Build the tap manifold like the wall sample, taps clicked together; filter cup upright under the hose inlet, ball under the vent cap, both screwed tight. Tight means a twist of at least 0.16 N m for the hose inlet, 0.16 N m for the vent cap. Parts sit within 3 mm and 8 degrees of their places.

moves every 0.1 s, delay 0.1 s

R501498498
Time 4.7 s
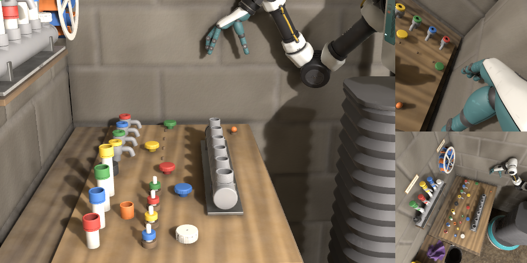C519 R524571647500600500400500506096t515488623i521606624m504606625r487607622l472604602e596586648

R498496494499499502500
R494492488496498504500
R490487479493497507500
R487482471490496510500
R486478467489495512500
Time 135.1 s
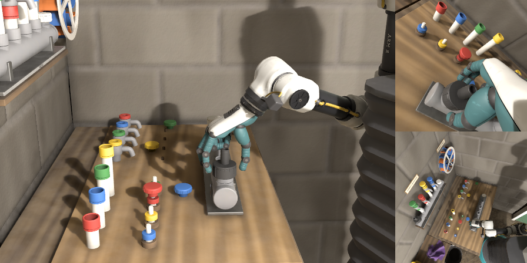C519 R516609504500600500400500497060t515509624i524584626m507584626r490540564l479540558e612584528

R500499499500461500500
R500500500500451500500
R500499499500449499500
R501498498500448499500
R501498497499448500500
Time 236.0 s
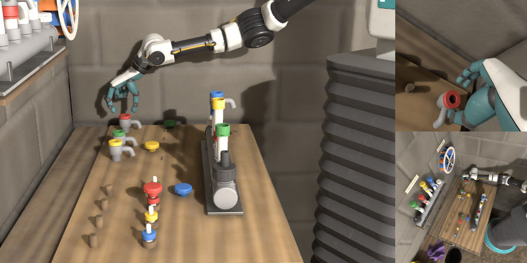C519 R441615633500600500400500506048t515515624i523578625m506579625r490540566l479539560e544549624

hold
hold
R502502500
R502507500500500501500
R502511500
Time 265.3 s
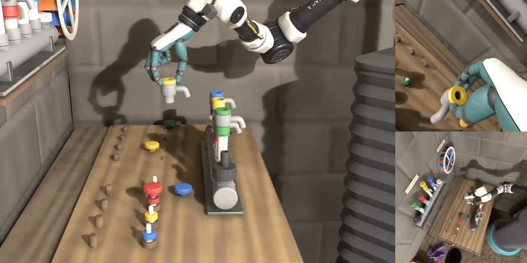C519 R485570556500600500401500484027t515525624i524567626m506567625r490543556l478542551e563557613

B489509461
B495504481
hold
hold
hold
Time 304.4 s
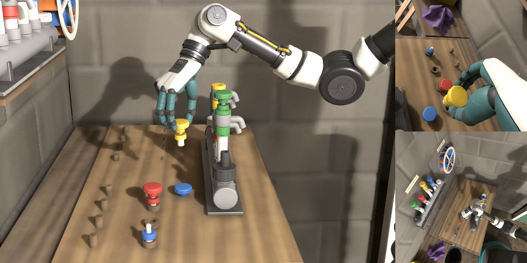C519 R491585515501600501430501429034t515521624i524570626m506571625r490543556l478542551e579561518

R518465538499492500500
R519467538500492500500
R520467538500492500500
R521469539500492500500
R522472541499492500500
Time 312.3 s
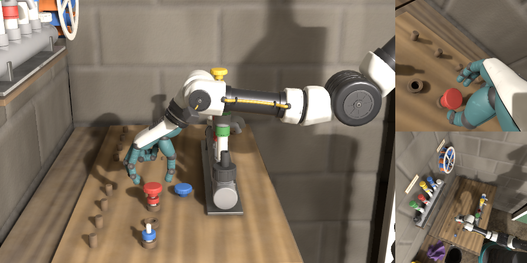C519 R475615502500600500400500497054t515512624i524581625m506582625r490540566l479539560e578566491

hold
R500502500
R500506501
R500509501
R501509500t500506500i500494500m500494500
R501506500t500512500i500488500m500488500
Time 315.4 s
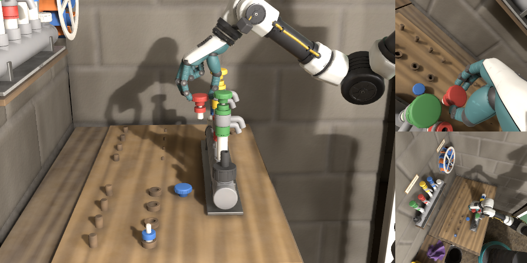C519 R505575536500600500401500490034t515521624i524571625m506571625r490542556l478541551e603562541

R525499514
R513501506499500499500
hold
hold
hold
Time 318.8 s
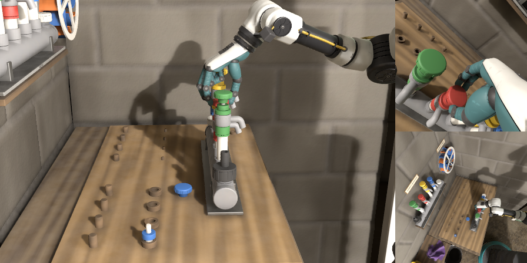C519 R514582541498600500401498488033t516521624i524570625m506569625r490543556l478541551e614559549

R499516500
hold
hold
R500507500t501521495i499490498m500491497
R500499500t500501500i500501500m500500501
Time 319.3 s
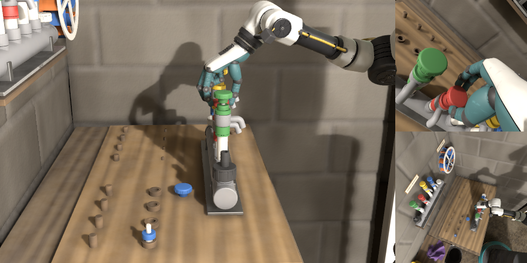C519 R514582541497600501401497488033t516520624i524569625m506569624r490543556l478541551e614559549

R500498499t500498500i500502500m500502500
Rt500497500i500504500m500504500
Rt499493500i500510500m500510500r500499502l500499501
Rm500510500r500497504l501497503
Rt499497500i500505500m500506500r500498506l501498505
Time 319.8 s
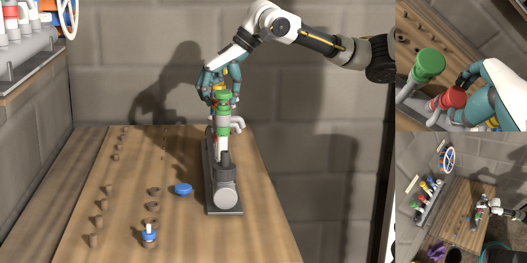C519 R514582542499600500401499488047t516514624i524577625m506576625r490542557l478541552e614558549

R500498499r500499504
Rt500502500
Rt499500500i500502500m500502500r500500502l500500502
R500497499t500499500r500500502
R500494499t500499500r500500502l500500502
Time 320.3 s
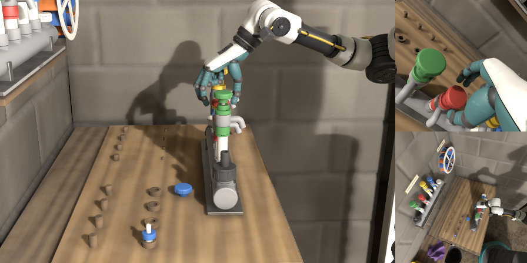C519 R514582542499600500401499488053t515513624i524581625m506581625r490541563l478539557e614558549

R500487498500502500500r500500502l501500502
R497481498500504500500r500500502
R489481497500509501500
R481486495500515500500
R476493491500518500500
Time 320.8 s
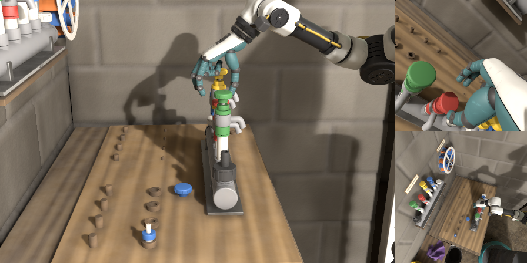C519 R511575541498600500400498498054t515512624i524581625m506582625r490541565l479539559e610559548

R473498488501519499500
R473505486501519499500
R473509484501519500500
R475515482501520500500
R477519480501520500500
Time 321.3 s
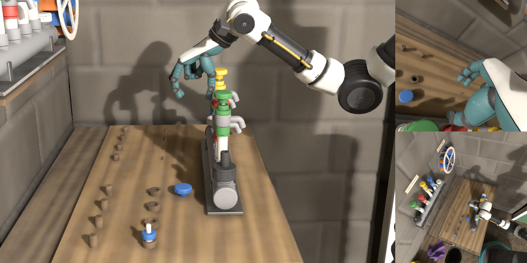C519 R495578534499600500406499534054t515512624i524581625m506582625r490541566l479539559e588569516

R479525477500519500500
R481530475501519500500
R485537474501518500500
R489542474501517500500
R495547476500515500500
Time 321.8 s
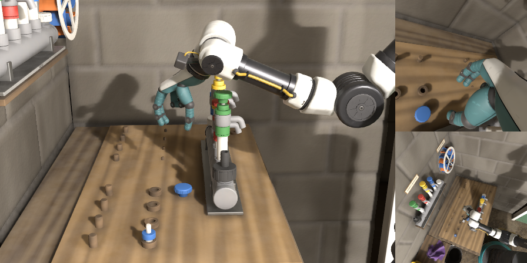C519 R487593523500600501420500560054t515512624i524582625m506582625r490541566l479539559e582569497

R501549480500513500500
R508549488500509500500
R512547495500506501500
R514537502500504501500
R512525506
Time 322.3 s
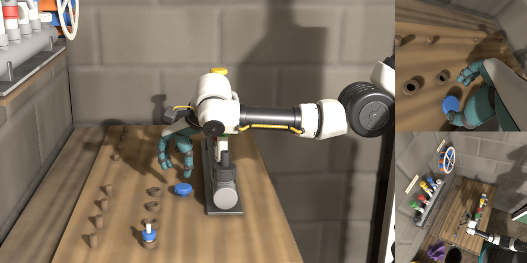C519 R489620517500600500433500574054t515512624i524582625m506582625r490541566l479539559e586572489

R508512505
hold
hold
R500497499
hold
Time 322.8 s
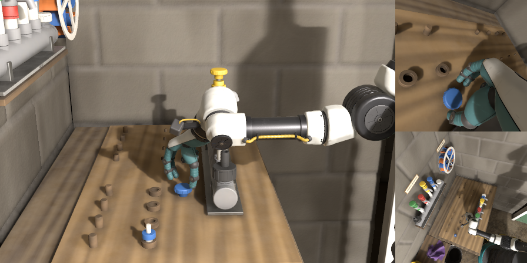C519 R491623518500600500433500574054t515512624i524582625m506582625r490541566l479539559e588574489

hold
R501498500
hold
R502498500
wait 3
R501502500
R501506501
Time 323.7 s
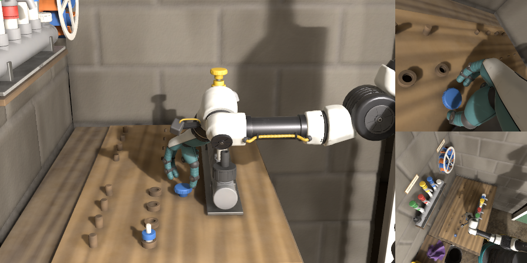C519 R491623519500600500433500574054t515512624i524582625m506582625r490541566l479539559e588574490

R501509501
R501508500t500506500i500494500m500495500
R501506499500500500500t500512500i500488500m500489500
R501503499t500512500i500488500m500489500
R501500499t500511500i500488500m500489500
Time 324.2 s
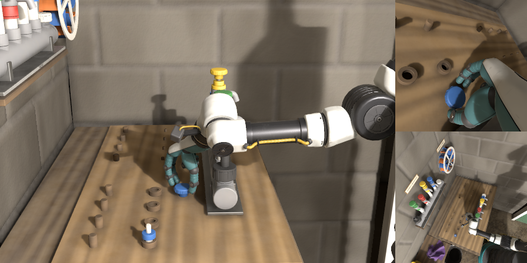C519 R491628519500600500433500574039t515519625i524573625m506574625r490541566l479539559e588573490

Rt500499500i499500500m500495501
Rt501506498i499498499m500499499
Rt502514496i499496498m500498498r500500497l500500498
Rt502520495i499493498m500496497
Rt501517497i499492499m500494498r500500497l501500497
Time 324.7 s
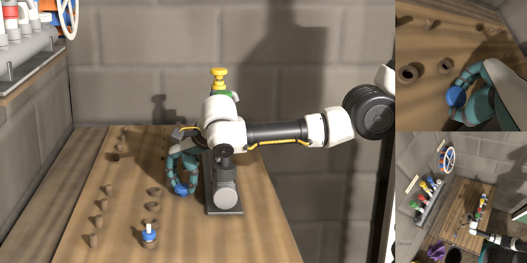C519 R492628519500600500433500574035t515521624i524572625m506572625r490541564l479539558e588574490

R501497499t501516497i499490498m500492498r500500497l501501497
R501495499
R500493498r500500497l500500498
R499489496500497500500r500501497l500500498
R499486491500493500500
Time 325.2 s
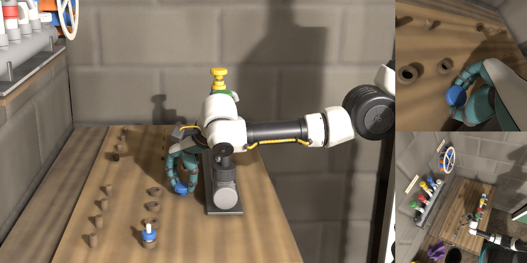C519 R492627519500600500433500574035t515522624i524572625m506571625r490541560l479540555e588574490

R498487484500488500500r500501497l500501498
R495489477500484500500
R494491473500482500500
R493492472500481500500r500501499l500501499
R494492473500480500500
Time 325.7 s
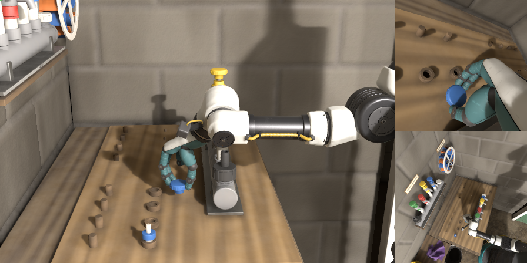C519 R489622509501600500417500555035t515522624i524572625m506571625r490542557l478540552e589574486

R493491473500481501500
R494492474500481501500
R494492474500481500500
R494492474500481500500
R493492474500481500500
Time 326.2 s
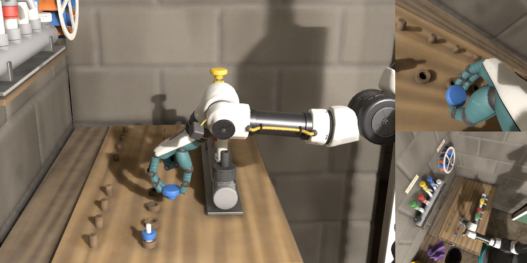C519 R485619496500600501403500524035t515522624i524572625m506571625r490542556l478541551e588573482

R493492475500481500500
R494492475500481500500
R494492475499481500500
R494492475499481500500
R494493475500481500500
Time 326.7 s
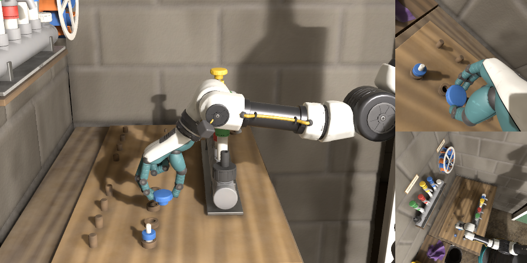C519 R482616485500600501400500493035t515522624i524572625m506571625r490542556l478541551e585571480

R494494476500481501500
R495495476500481500500
R495495476500481500500
R495497476500481500500
R496499477499483500500
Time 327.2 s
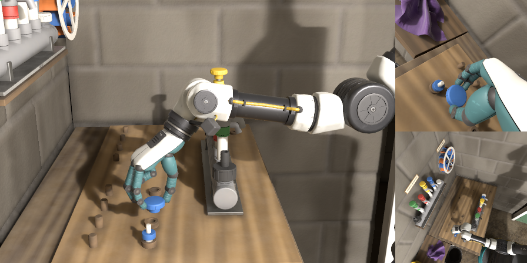C519 R478614471500600501410500457035t515522624i524572625m506571625r490542556l478541551e577564478

R497499481499486500500
R498499486500490500500
R500499493500494501500
R501498497
hold
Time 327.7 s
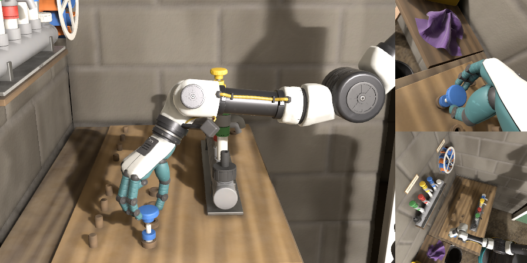C519 R476614464499600500420500440035t515522624i524572625m506571625r490542556l478541551e573561477

hold
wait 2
R501499499
hold
R501499499
hold
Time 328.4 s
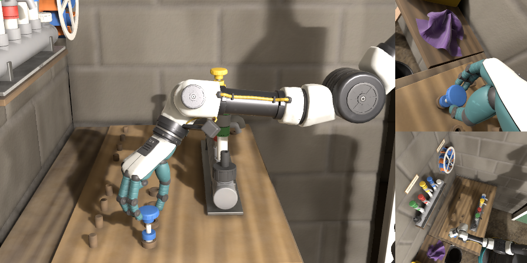C519 R476614464499600500420499440035t515522624i524572625m506571625r490542556l478541551e573561477

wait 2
R500499499501500499500
R500500500503500498500
R500502500
R501503500502500499500
R501504500501500500500
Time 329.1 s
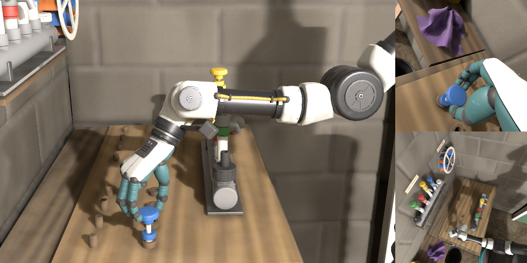C519 R476616464501600502420503440035t515522624i524572625m506571625r490542556l478541551e572559476

R501503499
R501504499t503516496r499501499
R501504499
R501502500
hold
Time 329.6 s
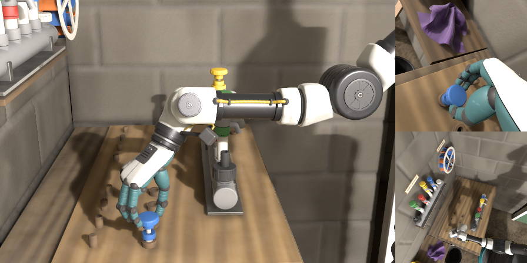C519 R476618465501600503420503440035t516521624i524572625m506571625r490543556l478541551e572559477

R501499499
hold
hold
R501501499t502526493i498486497m499488496r500500501
R501504499t503536488i498481495m499483494
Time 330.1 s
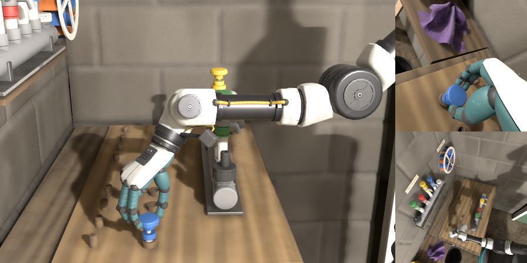C519 R476619465501600503420503440035t516522624i524572625m506571625r490543556l478541551e572559477

R502507499t503536487m499483493
R502509500t503537486i497480494m500483493r500500499
R503511500
R503514500
R503517499
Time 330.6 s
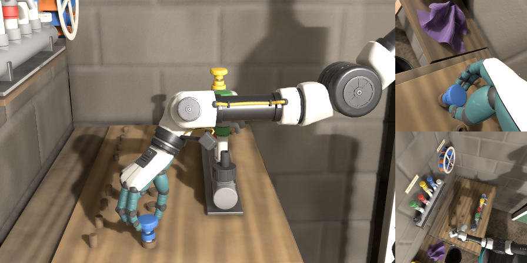C519 R475620465500600503420502440033t515522624i524571625m506570624r490543556l478541551e571558477

R504519499
R504519500
R505519500
hold
hold
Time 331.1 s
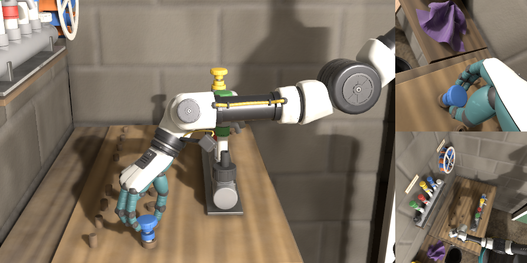C519 R475621465499600503420501441033t514521624i523569624m506569624r490543556l478541551e570557477

R505508500t504533490i498485497m499487497l500501500
R506497500t503530491i499487497m499489497
R505486501t503526493i499488498m500490498
R504476505t502523494
R507470520500499500500t502521495i498488498m500490497
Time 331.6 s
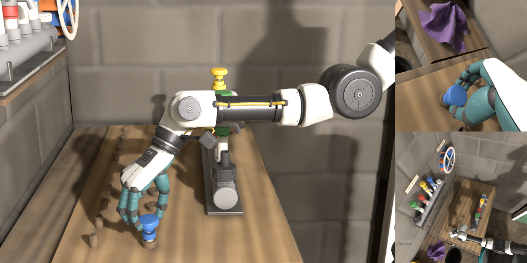C519 R476619465501600503420503440034t515522624i524571625m506570625r490543556l478542551e572559477

R512471537500498500500t502520495
R514474547500498500500t502520496i498489498m500491497
R512476549500498500500t502520496
R511478549500498500500t502519496i499490497m500492497
R510478549499498500500
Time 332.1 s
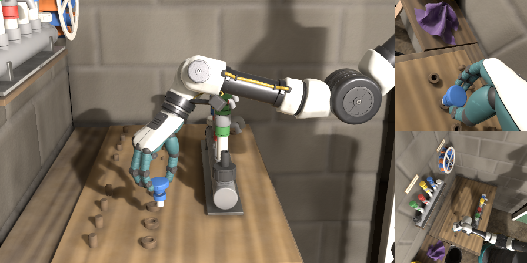C519 R481605486500600503422502438034t514521624i524571626m506570625r490543556l478542551e576565492

R511477549499497499500
R511476549
R510476549500498500500i498491498
R510477549500498500500
R510477549500498500500
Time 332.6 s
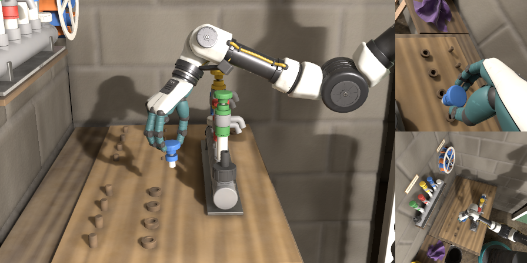C519 R486594511501600502424502435034t514521624i524571625m506570625r490543556l478542551e578562513

R510475549500498500500
R510475549499498500500
R510475549499498500500
R511476548500498500500
R512476548500498500500
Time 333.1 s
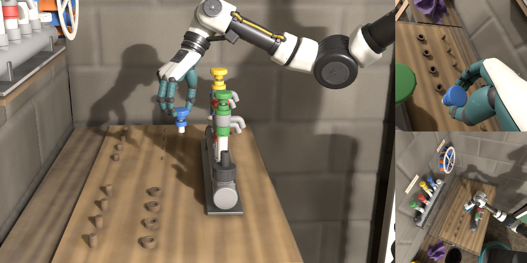C519 R491582537501600501427501432034t515521624i523571625m506570625r490543556l478542551e579552532

R514476548500498500500
R516477548500498500500
R519479547500498500500
R523481546500498500500
R528485543500498500500
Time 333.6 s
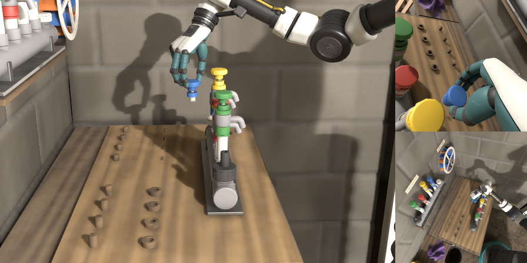C519 R498572563501600501429501429034t515521624i523571625m506570625r490543556l478542551e582539546

R532492537500498500500
R531497528500498500500
R526500518
R515501507500499500500
hold
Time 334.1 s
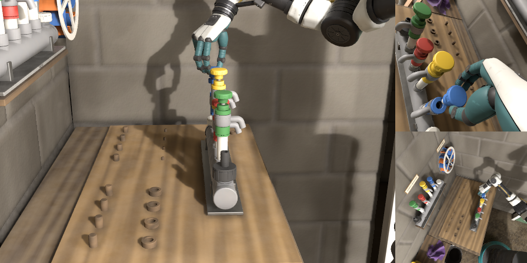C519 R512570579500600500431501427034t515521624i523571625m506570625r490543556l478542551e592536555

hold
R501498498
hold
Rt501518496
hold
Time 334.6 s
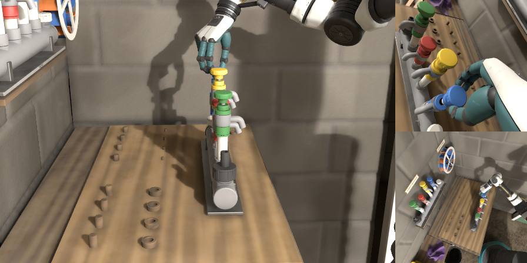C519 R512570579500600500432501427034t514521624i523571625m506570625r490543556l478542551e592536555

hold
R502500499499500501500
R502502499499500502500
R503503499499500502500
R502503499
R501504499
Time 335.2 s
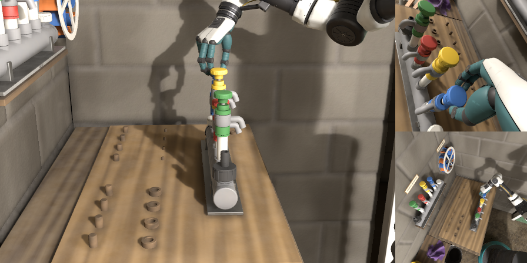C519 R513572579498600499432498427034t514521624i523571625m506570625r490543556l478542551e593536556

R501504498
R501504498
R502504498
hold
hold
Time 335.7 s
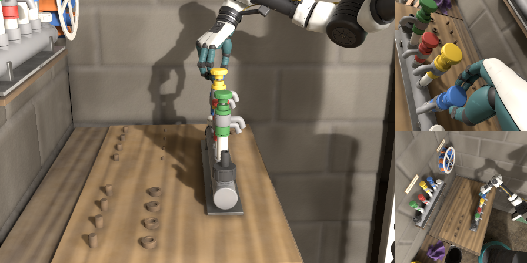C519 R513575579498600499432498427034t514521624i523571625m506570625r490543556l478542551e593537556

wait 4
R501497498
hold
hold
R502498498
hold
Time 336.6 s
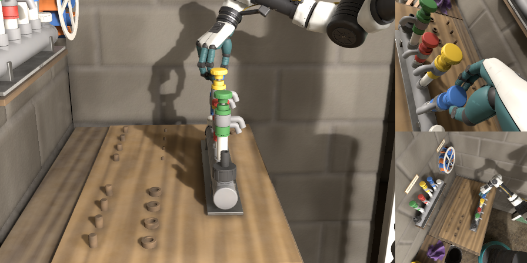C519 R512574579498600499432498427034t514521624i523571625m506570625r490543556l478542551e594537556

Rt502522494i499489497m500490496
R501501499t503534489i498483495m500484494r500500501l501499500
R501504499t504538486i498480494m500482492
R501507498t504539486
R502507498r500500499
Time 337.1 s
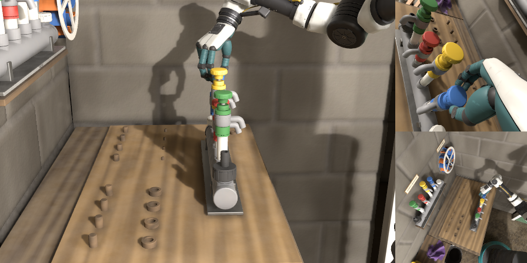C519 R512576579498600499432498427033t514521624i524570625m507570624r490543557l478541551e593537555

R502507498i497480494m499482493l500501500
R502510498
R501513499
R501516499t506539485i497481494m499483494
R501516499
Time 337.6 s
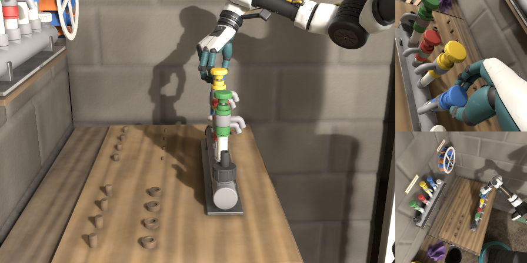C519 R513577579497600499432497427033t513521624i524569625m506569624r490543556l478542551e593538555

R501516499
hold
hold
R500506499t504530491i498486497m500487496
R501498499t501511498i499495499m500495499
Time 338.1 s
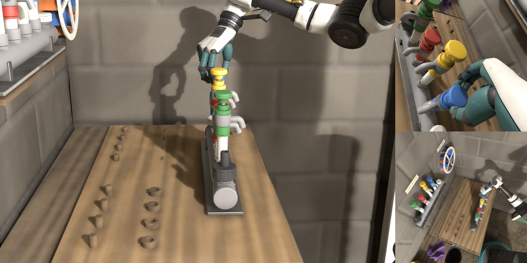C519 R513577579497600499432497427033t513521624i524569625m506569624r490543556l478542551e593538555

R500497499t500499500i500501500m500501500
Rt500497500i500503500m500503500
Rt500495500i500505500m500505500
Rt500492500i500510500m500510501r500498504l501498502
Rt501494500i500507500m500507501r500499504l500499503
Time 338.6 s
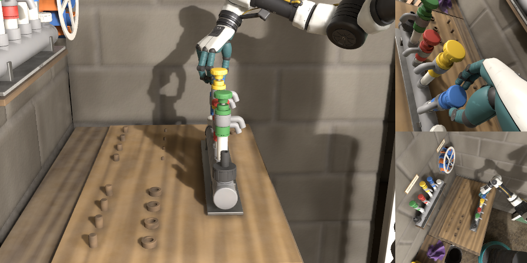C519 R512577579498600499432498427046t513515624i524576625m506576625r490542557l478542551e593538555

Rt502498500r500498507l500499504
Rl500499503
Rt501500500i499501500m500502500r500500504l501498504
R502496498r500500502
R502493498t500495500i500506500m500506500r500500502l501499503
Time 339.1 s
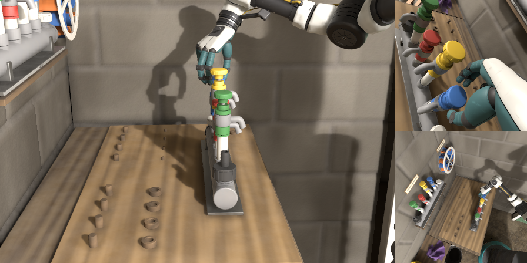C519 R513576579498600499432498427053t515512624i523580625m506581625r490541564l478539557e594538555

R502485500t500492500i500509500m500508500
R504477502m500507500r500500501
R514470504501501500500r500500501
R524468507501501499500
R522467516
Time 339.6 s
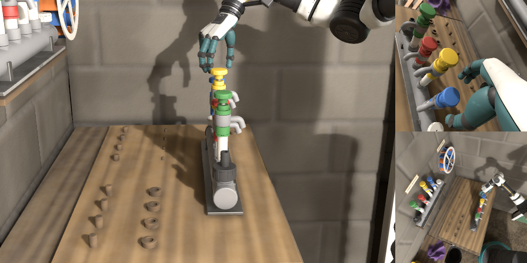C519 R517566581499600500431499427069t515505624i524589625m506589625r490540566l479538559e599533561

R513469524500501499500
R503477525
R498485520
R497493509
hold
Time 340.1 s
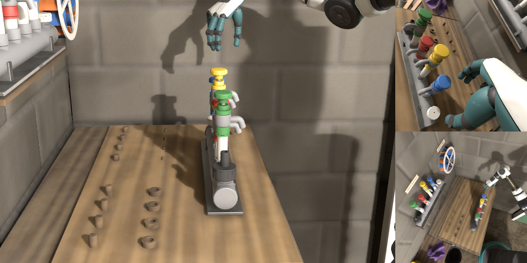C519 R519556592500600499431499428069t515505624i523589625m506589625r490540566l479538559e591525559

hold
hold
hold
hold
hold
R502499497
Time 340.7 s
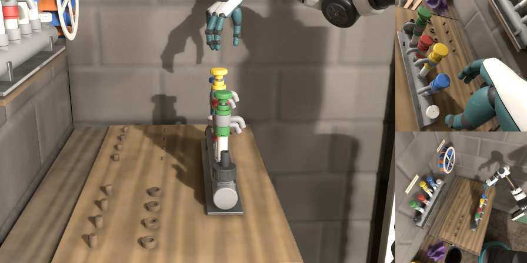C519 R519556592500600500431500428069t515505624i523589625m506589625r490540566l479538559e591525559

hold
hold
hold
hold
hold
